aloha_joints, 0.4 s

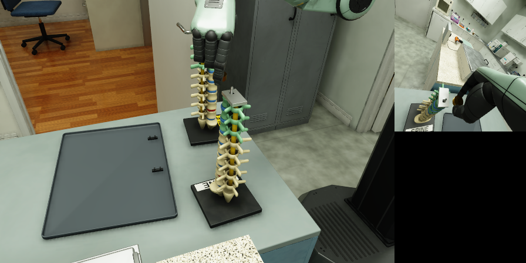R joints 6 41 77 34 -99 -55, 736 57 386, 0 0 -100, 50 87 0, 11, tips 19 36 148, 20 77 150, 9 54 76, -13 52 67. Torso joints 841. Base. Camera 974 610 686, -26 -75 -60, -95 32 0
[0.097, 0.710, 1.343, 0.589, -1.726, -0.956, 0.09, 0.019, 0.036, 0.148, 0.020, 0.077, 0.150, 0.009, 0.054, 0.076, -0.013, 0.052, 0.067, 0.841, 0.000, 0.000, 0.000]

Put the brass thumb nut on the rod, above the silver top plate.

[0.081, 0.642, 1.446, 0.587, -1.747, -0.925, 0.00, 0.020, 0.051, 0.144, 0.023, 0.062, 0.146, 0.009, 0.054, 0.076, -0.013, 0.052, 0.067, 0.841, 0.000, 0.000, 0.000]
